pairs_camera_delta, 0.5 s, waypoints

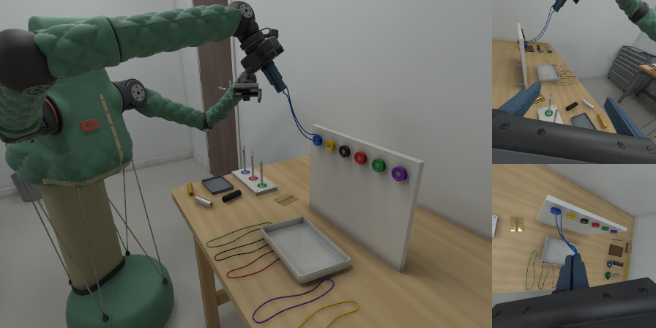R 95 -213 835, 55 82 16, 65 -30 -70, 2. L -5 -274 1284, -6 62 -78, -100 1 8, 110. Camera 585, -5 -92 -39

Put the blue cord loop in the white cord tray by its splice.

R: position x=+19 y=+180 z=-23 rotation rx=+2.2 ry=-2.2 rz=+3.1 grip=-2 | L: position x=+0 y=+0 z=+0 rotation rx=+0.0 ry=+0.1 rz=+0.0
